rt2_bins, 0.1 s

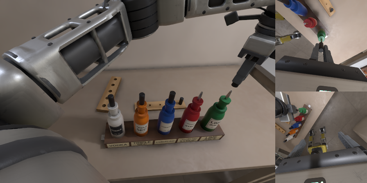R 371 -160 1302, 0 0 -100, 0 -100 0, 110. L 500 -11 1073, 0 0 -100, 97 -25 0, 16. Base. Head 36 45. Camera 105 47 1302, 57 42 -71, 59 -81 0

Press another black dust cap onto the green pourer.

0 128 128 128 128 128 128 0 128 128 126 128 128 128 255 128 128 128 128 128
